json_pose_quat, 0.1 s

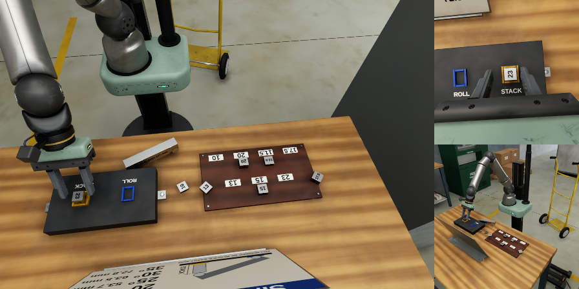R 586 -62 894, 50 0 -87, 0 -100 0, 48. Camera 855 223 1446, -54 7 -84, 12 99 1
{"arm": {"position": [0.586, -0.062, 0.894], "rotation": [0.001, 0.966, 0.002, 0.257], "gripper": 0.048}}

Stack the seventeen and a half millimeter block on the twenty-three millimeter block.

{"arm": {"position": [0.595, -0.028, 0.909], "rotation": [-0.006, 0.966, 0.027, 0.257]}}
